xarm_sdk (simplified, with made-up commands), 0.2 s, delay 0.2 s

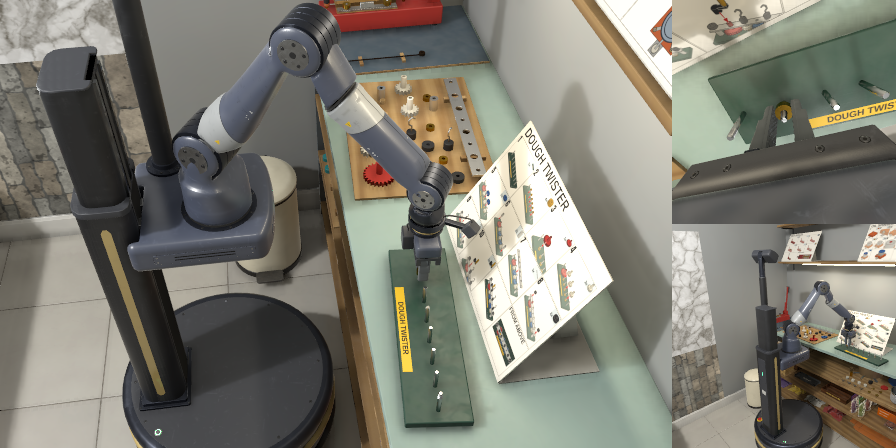R 460 -233 52, 0 0 -100, -9 -100 0, 21. Base. Camera 192 -1176 1162, 7 70 -71, 99 -12 -2
arm.set_servo_cartesian([460.3, -232.9, 51.8, 180.0, -0.1, -5.1])
arm.set_gripper_position(164)
base.move(0.0, 0.0, 0.0)

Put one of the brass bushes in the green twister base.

arm.set_servo_cartesian([460.2, -232.6, 41.4, 180.0, -0.1, -5.1])
arm.set_gripper_position(132)
base.move(0.0, 0.1, 0.0)
